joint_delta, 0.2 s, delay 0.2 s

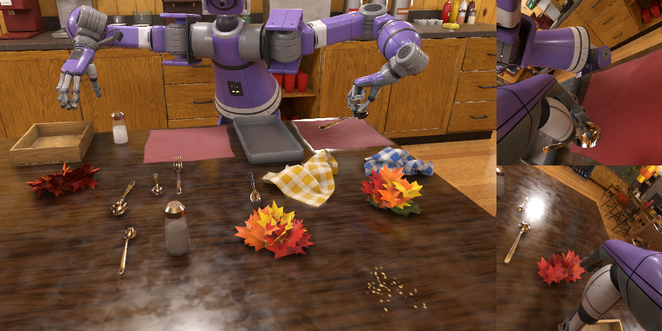R joints 131 79 -79 123 74 -77 46, 497 -297 950, 0 0 -100, 100 0 0, 96, tips 15 -12 123, 21 106 124, 4 106 125, -13 107 122. L joints 103 127 -85 109 135 -104 -142, 143 450 871, 8 -22 -97, 49 86 -15, 0, tips 14 -45 123, 24 -54 125, 6 -60 124, -10 -43 56. Torso joints 292. Base. Camera 1397 418 1258, -87 -24 -44, -26 97 0

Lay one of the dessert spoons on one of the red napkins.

R499500499500499501501500 L511557448519427462385500t503488495i498508497m499505498r500500500 T501 B500500500
